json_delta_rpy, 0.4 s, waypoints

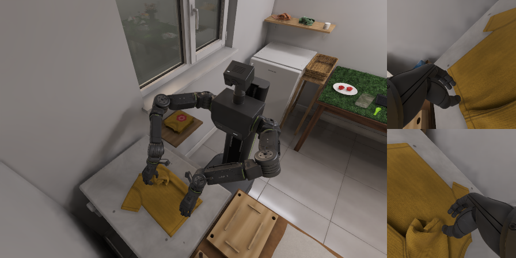R 632 -151 906, -17 0 -99, 99 1 -17, 28, tips 13 20 104, 17 60 105, 3 60 105, -11 60 102, -23 62 92. L 637 90 907, 0 0 -100, -100 -1 0, 22, tips 13 -22 104, 18 -57 105, 4 -57 105, -11 -57 102, -23 -59 91. Base. Camera 876 364 1843, -52 -45 -72, -63 77 -3

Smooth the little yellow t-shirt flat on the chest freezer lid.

{"right": {"position": {"x": -7.7, "y": 8.0, "z": -35.1}, "grip": 0.30, "thumb": {"thumb_x": 0.4, "thumb_y": 0.4, "thumb_z": -0.2}, "index": {"index_x": 0.4, "index_y": -1.7, "index_z": 0.0}, "middle": {"middle_x": 0.0, "middle_y": -1.5, "middle_z": -0.5}, "ring": {"ring_x": 0.0, "ring_y": -1.0, "ring_z": 0.0}, "little": {"little_x": 0.0, "little_y": -1.0, "little_z": 0.0}}, "left": {"position": {"x": 0.0, "y": 0.2, "z": -0.4}, "thumb": {"thumb_x": 0.0, "thumb_y": -0.1, "thumb_z": 0.0}, "index": {"index_x": 0.0, "index_y": 0.1, "index_z": 0.0}, "middle": {"middle_x": 0.0, "middle_y": 0.1, "middle_z": 0.0}, "ring": {"ring_x": 0.0, "ring_y": -0.1, "ring_z": 0.0}, "little": {"little_x": -0.6, "little_y": 0.7, "little_z": 0.6}}}
